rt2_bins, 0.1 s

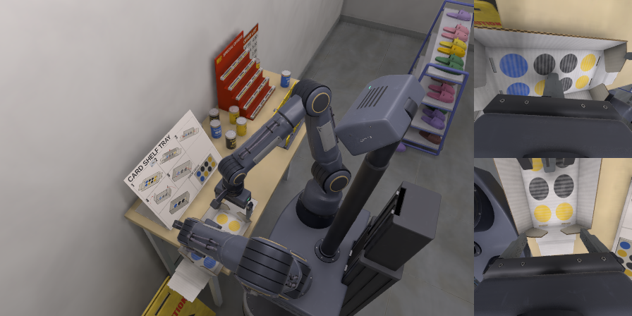R 315 63 889, 0 1 -100, 100 -6 0, 109. L 326 185 841, -2 -35 -94, -6 -94 35, 0. Base. Camera 36 517 1851, 31 -54 -79, -88 -48 -2

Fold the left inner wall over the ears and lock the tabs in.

0 128 128 127 127 128 128 83 128 129 138 128 128 128 255 128 128 128
